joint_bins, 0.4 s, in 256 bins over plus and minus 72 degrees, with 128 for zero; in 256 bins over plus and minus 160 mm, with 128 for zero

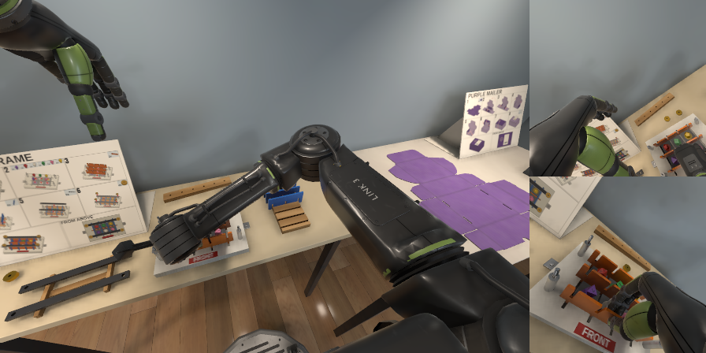R joints 92 1 -105 107 52 -90 113, 408 76 67, 2 -3 -100, 100 -4 2, 4, tips 14 37 125, 24 56 125, 6 56 125, -10 43 56, -22 42 51. L joints 124 36 -77 101 90 -102 64, 443 128 424, 0 0 -100, -100 0 0, 96, tips 15 12 123, 21 -106 124, 4 -106 125, -13 -107 122, -28 -104 102. Torso joints 356. Base. Camera 102 -23 550, 70 -22 -68, -29 -96 0

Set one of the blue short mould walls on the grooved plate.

128 128 128 128 128 128 128 33 129 126 128 128 130 128 128 130 128 128 126 134 128 127 132 128 128 128 128 128 128 128 255 128 128 128 128 128 128 128 128 128 128 128 128 128 128 128 128 128 128 128
